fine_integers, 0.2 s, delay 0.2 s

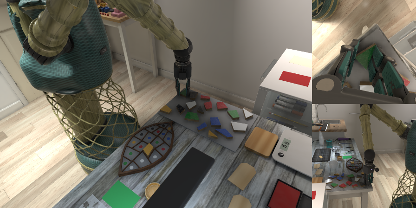R 635 -14 33, 0 0 -100, 97 26 0, 31. Camera 868 -811 668, -34 68 -65, 93 36 -10
63453,-1386,3297,-19154,-24890,15,3052

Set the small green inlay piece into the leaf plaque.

63417,-1422,5480,-19172,-24903,10,2396
